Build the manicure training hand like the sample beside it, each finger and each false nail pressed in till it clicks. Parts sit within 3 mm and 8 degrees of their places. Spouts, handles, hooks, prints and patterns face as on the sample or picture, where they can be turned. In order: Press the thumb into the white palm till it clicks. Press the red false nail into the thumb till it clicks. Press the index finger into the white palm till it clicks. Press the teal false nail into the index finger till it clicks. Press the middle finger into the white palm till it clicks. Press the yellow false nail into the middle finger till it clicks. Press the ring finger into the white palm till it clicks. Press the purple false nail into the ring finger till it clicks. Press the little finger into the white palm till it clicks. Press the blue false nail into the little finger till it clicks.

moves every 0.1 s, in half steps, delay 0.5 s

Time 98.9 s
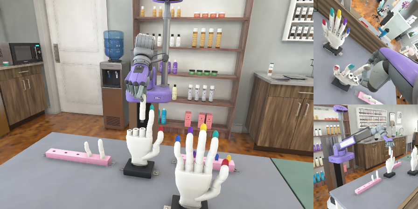C518 R487552414502600504480504402000t518533604i518562605m507533570r492529564l483531556e486508464

R498514502
R498508502
R498506502
R498504502
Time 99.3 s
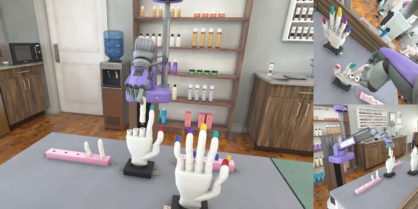C518 R487555414504600504480504402000t518533604i518562605m507533570r492529564l483531556e485511465

hold
hold
hold
R498504502500508500500t500509494i502490495l500500501
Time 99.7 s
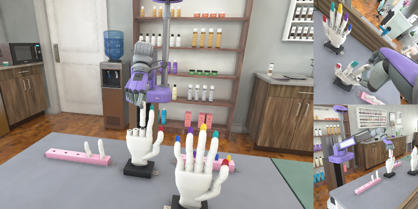C518 R487559414505600504480504402000t518533604i518562605m507533570r492529564l483531556e485514465

R498512504500514500500t500510494i502488494
R498516504500512500500t500511493i502487493
R498514502
R498510502t501512493
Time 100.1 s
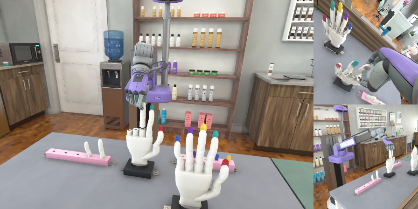C518 R487560414505600504480504402000t518533604i518562605m507533570r492529564l483531556e485515465

R498512502
R500514502
R500516502
R498518502
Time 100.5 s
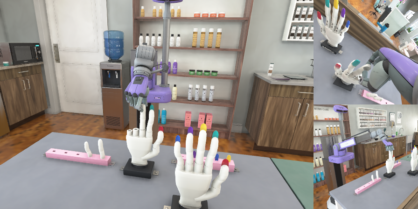C518 R487562414505600503473504404000t518533604i518561604m507533570r492529564l483531557e486517465

Rt501510495
hold
hold
R498510502
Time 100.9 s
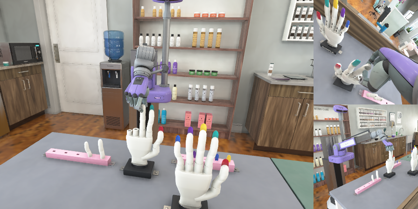C518 R487562414505600502473504404000t518534603i518562604m507533570r492529564l483531557e487517465

R500502502
R498496502
R498492502
R498492502i503487493
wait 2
R500496502t500506497i499492496
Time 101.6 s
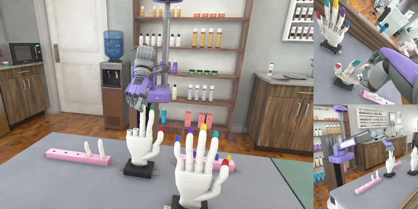C518 R487562414505600503473504404000t518534604i518562604m507533570r492529564l483531557e487517465

Rt499500500i498499499r500500501
Ri498501500r500499500
Rt500499500i499501500r500500499
Rr500500499
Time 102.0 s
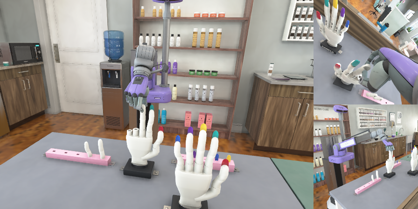C518 R487562414505600503473505404000t518533605i521562605m507533570r492529564l483531557e487517465

Rt500498500i499500500
Rt500495500i499504500m500500501r500500501
R498496504t500493500i499507500m500501508r499501505l500500502
R498482504t500495500m500501511r499501506l500500509
R500468502t500498499i500502500m500502511l500500506
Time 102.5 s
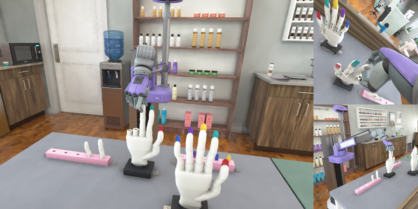C518 R487561414505600503473504404001t518532605i519564606m507533570r493529564l483531557e487516465

R506454503498500500500m500503508r500500506l500501509
R519450504496500500500m500502506r500500505
R541462508494500501500m500502504r500500504l500501505
R565482509492500503500t500503500i500497500r499501503l500501504
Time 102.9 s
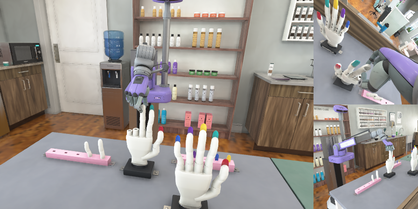C518 R487561414505600503473505404010t518526605i517569606m507533575r492529567l483531558e487516465

R588506513488500505500t500505500i500495499l500501503
R600524514484500506500i501495499
R604536513483500506500t500503500i501495499
R604542513483500506500t500502500
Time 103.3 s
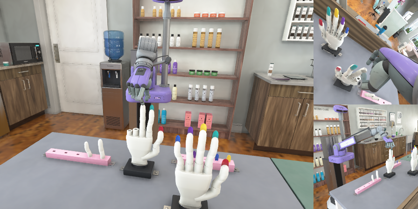C518 R490553415504600502473503404012t518525604i518570606m507535585r492530575l482531567e488510465

R600546514481500506500t500502500
R598548514481500506500t500502500
R596552512481500506500t500501499i500497499m500500499r500500499l501500500
R596556512481500506500i499500500m499500500l500501501
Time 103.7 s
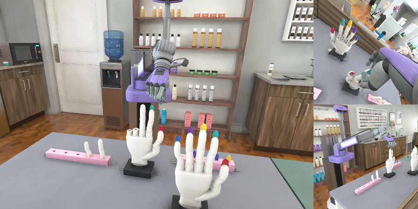C518 R508555416501600493473493404006t518530604i518565605m507536587r491531578l482532570e504512470

R594556512483500506500i500501500
R592558513484500504500m500500501
R590560511486500503500
R590564513488500503500l501500500
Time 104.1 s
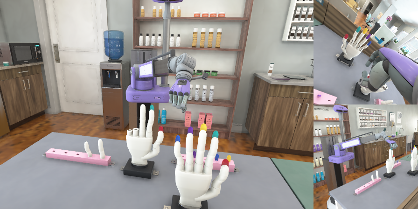C518 R529565418496598480474480406002t518532604i519562604m507536587r491531578l482532570e523524478

R588564511492500503500
R586566511
R583568509498500500500
R575568510
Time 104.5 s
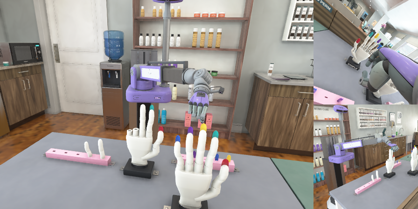C518 R548577420492595468474467409002t518532603i519563604m506536587r491531578l481532571e541539483

R563564508
R547556507
R527542505
R513528505
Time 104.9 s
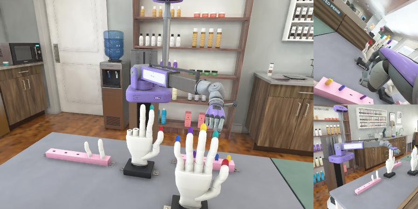C518 R569592422490593464475462411002t518532603i519563604m506536587r491531578l482532570e562556486

R502512502
hold
hold
hold
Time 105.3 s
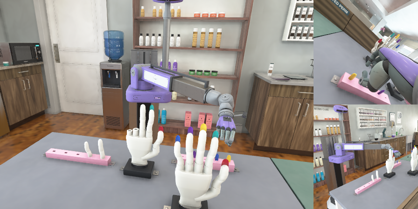C518 R579604423490593463475462411002t518532603i519563604m506536587r491531578l482532570e571564486

R498500498506500497500
R497502494512500497500
R495506490519500494500
R495510490525500491500
R495512490531500491500
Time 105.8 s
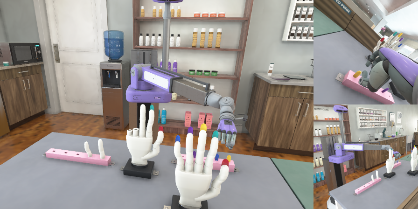C518 R580606423490593464475462411002t518532603i519563604m506536587r491531578l482532570e572568487

R495512492533500491500
R497512494531498491500
R498512496529498491500
R498510500523500494500
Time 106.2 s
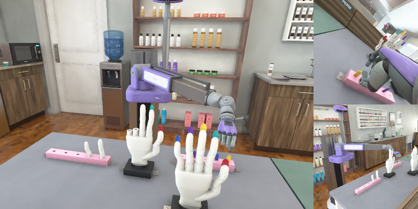C518 R580608422492595471474470408002t518532603i519563604m506536587r491531578l482532570e571566483

R498510502517500494500t500501501i500499500
R498512500512500497500t500504501i500496500
R496512500t500505500
R498508502i501495499
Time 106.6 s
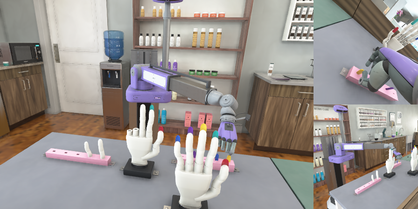C518 R579611421499600495473495404002t518532603i519563604m506536587r491531578l482532570e569561471

Ri501495499
Rt500502500i501495498
Rt500502500i501495498
Rt500503500i500497499
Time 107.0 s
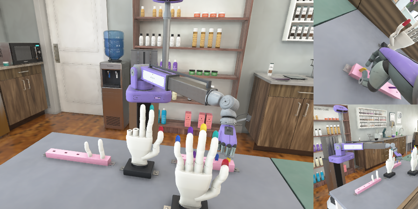C518 R579614421502600506473506404001t518533604i519562604m506536587r491531578l482532570e568561467

Rt500502498i500497498m500500499
Rt501510493i502490493m500498496r500499496l501499498
Rt503518486i504484486l502499496
Rt503519485i504483485m500498496r500499496
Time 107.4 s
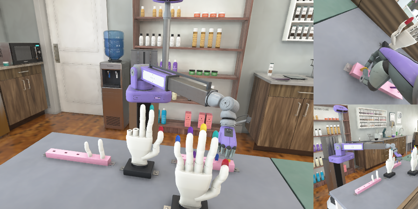C518 R579615421502600506473507404000t518538604i520555603m506536587r491531578l482532570e568562467

R498490500t503520486i504482485m500498496r500499496l502500496
R498480500t503520485m500498496r500499496l501499496
R492460501m500499496r500499496l501499496
R480440502m500499496r500499496l501499496
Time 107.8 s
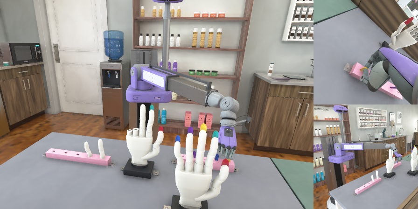C518 R579615421502600506473507404000t518540603i520553602m507535585r491531577l482532569e568562467

R462422500i504482484m500499496r500499496l501500497
R443414498m500499496r500499496l501500497
R431414497m500499496r500499496
R423416496m500500496r500500496l500501498
